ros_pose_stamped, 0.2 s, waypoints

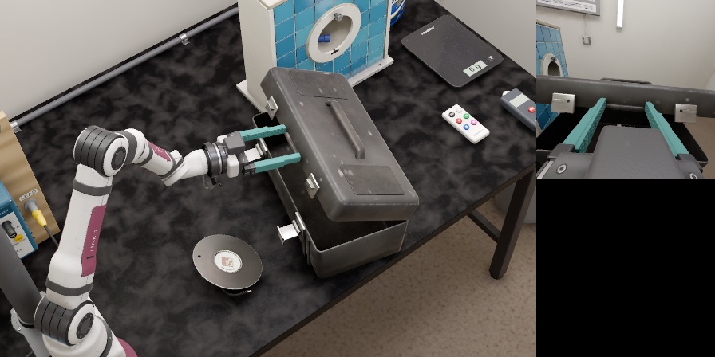R 548 107 1001, 95 -25 -17, -25 -97 0, 70. Camera -39 -777 2301, 31 51 -80, 81 -58 -6
pose: {position: {x: 0.5484, y: 0.1074, z: 1.0007}, orientation: {x: 0.758, y: -0.099, z: 0.639, w: 0.082}}
gripper: {position: 0.0700}

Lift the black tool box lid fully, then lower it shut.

pose: {position: {x: 0.5324, y: 0.1105, z: 0.9533}, orientation: {x: 0.767, y: -0.101, z: 0.629, w: 0.082}}
gripper: {position: 0.0580}
